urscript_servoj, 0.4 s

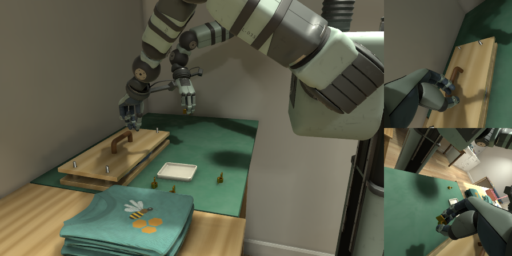R joints 122 38 48 90 49 -58 -148, 456 -190 130, 1 -1 -100, -50 87 -1, 8, tips 13 26 105, 21 45 106, 5 48 105, -8 37 46. L joints 128 12 41 97 23 -2 -34, 563 28 132, 1 0 -100, -84 54 0, 13, tips 13 -27 105, 20 -52 105, 5 -52 105, -8 -34 55. Torso joints 682. Base. Camera 198 735 378, 25 -92 -31, -97 -26 -1
servoj([2.1350, 0.6593, 0.8399, 1.5706, 0.8576, -1.0185, -2.5917]) # right
rq_move(228) # right
set_thumb([0.013, 0.026, 0.105]) # right
set_index([0.021, 0.045, 0.106]) # right
set_middle([0.005, 0.048, 0.105]) # right
set_ring([-0.008, 0.037, 0.046]) # right
servoj([2.2407, 0.2129, 0.7124, 1.6963, 0.4041, -0.0393, -0.5962]) # left
rq_move(215) # left
set_thumb([0.013, -0.027, 0.105]) # left
set_index([0.020, -0.052, 0.105]) # left
set_middle([0.005, -0.052, 0.105]) # left
set_ring([-0.008, -0.034, 0.055]) # left
set_torso([0.682])
set_base([0.000, 0.000, 0.0000])

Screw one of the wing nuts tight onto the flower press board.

servoj([2.1331, 0.6599, 0.8444, 1.5767, 0.8558, -1.0126, -2.5844]) # right
rq_move(255) # right
set_thumb([0.013, 0.037, 0.102]) # right
set_index([0.019, 0.041, 0.104]) # right
set_middle([0.005, 0.042, 0.102]) # right
servoj([2.2403, 0.2181, 0.7088, 1.6983, 0.4012, -0.0386, -0.6006]) # left
rq_move(214) # left
set_thumb([0.013, -0.026, 0.105]) # left
set_index([0.020, -0.052, 0.106]) # left
set_ring([-0.008, -0.034, 0.056]) # left
set_base([0.000, 0.000, 0.0001])
